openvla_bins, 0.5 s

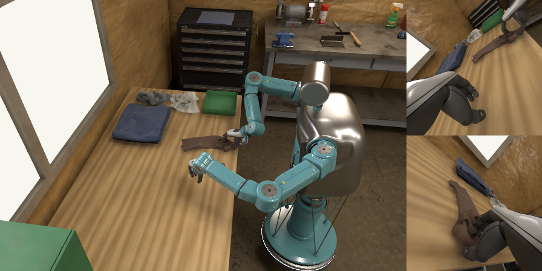R 150 53 1717, -12 70 71, -76 -53 39, 39, tips 15 20 124, 21 74 125, 4 74 125. L -30 196 1447, 0 77 64, 44 58 -69, 31, tips 15 -24 124, 21 -70 125, 4 -70 125. Base. Camera 1979, 1 -77 -64

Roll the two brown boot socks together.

127 129 129 128 128 128 92 128 129 128 128 129 128 128 129 128 128 128 128 128 128 128 83 128 128 128 128 128 128 128 128 128 128 128 128
